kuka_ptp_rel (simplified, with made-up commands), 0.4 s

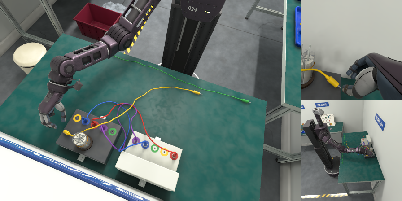R joints 46 24 16 57 25 -54 4, 677 -411 98, 41 23 -88, 84 -48 27, 21, tips 13 23 105, 20 56 106, 6 56 105, -8 34 56, -18 33 50. Torso joints 638. Base. Camera 809 -75 713, -44 -5 -90, -23 97 6

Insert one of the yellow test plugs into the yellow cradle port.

PTP_REL {A1 0.34, A2 -1.01, A3 -0.58, A4 -0.58, A5 -0.16, A6 0.53, A7 0.03}
GRIP(19.3)
SET_thumb({thumb_x -0.1, thumb_y 1.1, thumb_z 0.0})
SET_index({index_x 0.0, index_y -1.0, index_z 0.0})
